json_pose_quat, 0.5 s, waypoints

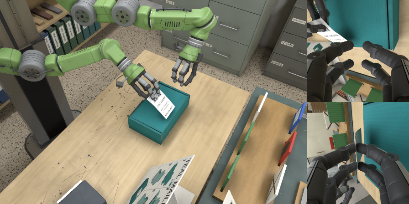R 592 260 154, 85 15 -50, -49 -8 -87, 0, tips 18 -8 146, 18 3 146, -18 5 145, -18 -6 146. L 627 381 172, 13 -54 -83, 6 84 -54, 14, tips 18 15 147, 18 -15 146, -18 -15 147, -18 15 146. Base. Camera 1067 -225 934, -45 45 -77, 70 71 1
{"right": {"position": [0.592, 0.260, 0.154], "rotation": [0.382, -0.662, 0.559, -0.322], "gripper": 0.000, "thumb": [0.018, -0.008, 0.146], "index": [0.018, 0.003, 0.146], "middle": [-0.018, 0.005, 0.145], "ring": [-0.018, -0.006, 0.146]}, "left": {"position": [0.627, 0.381, 0.172], "rotation": [0.069, 0.010, 0.957, -0.283], "gripper": 0.014, "thumb": [0.018, 0.015, 0.147], "index": [0.018, -0.015, 0.146], "middle": [-0.018, -0.015, 0.147], "ring": [-0.018, 0.015, 0.146]}, "base": [0.000, 0.000, 0.000]}

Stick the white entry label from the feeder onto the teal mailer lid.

{"right": {"position": [0.585, 0.257, 0.123], "rotation": [0.378, -0.664, 0.562, -0.319], "thumb": [0.018, -0.001, 0.143], "index": [0.018, -0.003, 0.144], "middle": [-0.018, 0.001, 0.143], "ring": [-0.018, 0.003, 0.142]}, "left": {"position": [0.661, 0.294, 0.144], "rotation": [0.070, 0.013, 0.956, -0.284], "gripper": 0.013, "ring": [-0.018, 0.015, 0.147]}, "base": [0.000, 0.001, 0.000]}
